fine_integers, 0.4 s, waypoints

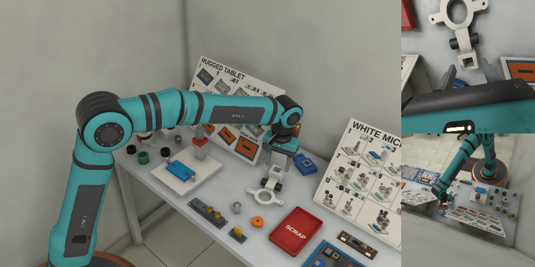R 790 -208 74, 0 0 -100, -35 94 0, 58. Base. Camera 28 -745 934, 49 61 -62, 77 -64 -3
78988,-20766,7410,5509,-30888,55,5817,0,0,0

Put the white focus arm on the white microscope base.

79066,-20783,2438,5652,-30918,36,5817,3,6,0
